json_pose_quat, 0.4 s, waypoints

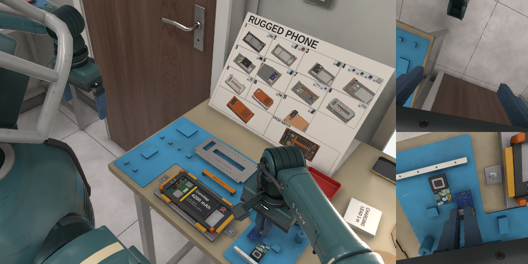R 402 -257 864, 0 0 -100, -1 100 0, 8. L 305 231 982, 0 1 -100, -18 98 1, 110. Base. Camera 15 -400 1495, 55 49 -68, 68 -73 3
{"right": {"position": [0.402, -0.257, 0.864], "rotation": [0.002, -0.005, 1.000, -0.001], "gripper": 0.008}, "left": {"position": [0.305, 0.231, 0.982], "rotation": [0.001, -0.092, 0.996, 0.004], "gripper": 0.110}, "base": [0.000, 0.000, 0.000]}

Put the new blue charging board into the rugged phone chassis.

{"right": {"position": [0.402, -0.257, 0.868], "gripper": 0.005}}
